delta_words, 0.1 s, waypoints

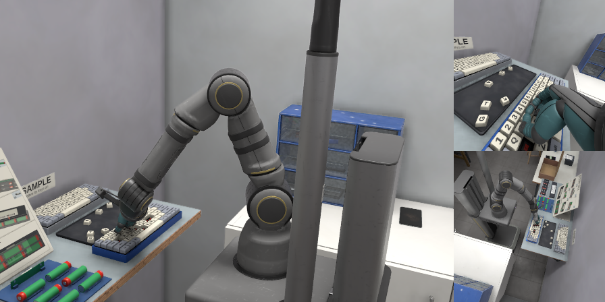R -251 599 1150, -49 86 14, 34 4 94, 0, tips 15 31 91, 16 43 92, 5 36 62. Base. Camera 635, 1 31 95, 100 -4 0

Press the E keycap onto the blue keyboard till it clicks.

R down 3 tipaway 0 open 1t500504500i500499500m500500500 B500500500
